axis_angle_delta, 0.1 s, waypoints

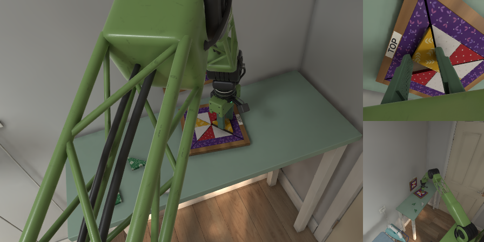R 974 -274 29, 0 0 -100, -77 63 0, 40. Base. Camera 333 -200 759, 67 8 -74, -2 -99 -12

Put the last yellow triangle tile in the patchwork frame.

position: -0.1 0.1 -0.7; rotation: -0.01 -0.01 1.00 0.5; gripper: 0.1
base: 0.0 0.0 0.0
